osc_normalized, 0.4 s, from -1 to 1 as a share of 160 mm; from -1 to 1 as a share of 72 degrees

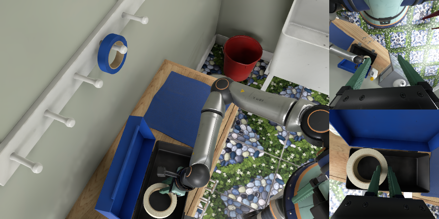R 474 -301 150, 36 -25 -90, -58 -82 0, 19. L 284 -20 615, 0 0 -100, 0 100 0, 80. Camera 568 -1 1208, -16 -48 -86, -95 33 -1

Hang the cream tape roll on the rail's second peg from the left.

[0.131, -0.107, 0.505, -0.139, -0.168, -0.018, 0.99, 0.000, 0.000, 0.000, 0.000, 0.000, 0.000, -1.00]
